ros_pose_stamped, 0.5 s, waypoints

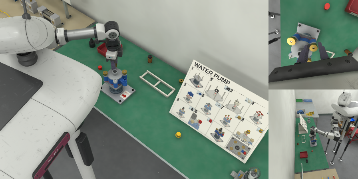R 662 45 145, -1 0 -100, 96 29 -1, 32. Base. Camera -206 -543 1250, 55 30 -78, 47 -88 -1
pose: {position: {x: 0.6619, y: 0.0447, z: 0.1446}, orientation: {x: -0.594, y: -0.804, z: 0.001, w: 0.005}}
gripper: {position: 0.0320}
base: {forward: 0.0000, left: 0.0000, turn_left: 0.000}

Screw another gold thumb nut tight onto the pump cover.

pose: {position: {x: 0.6622, y: 0.0447, z: 0.1446}, orientation: {x: -0.060, y: -0.998, z: -0.002, w: 0.003}}
base: {forward: -0.0001, left: 0.0000, turn_left: 0.000}
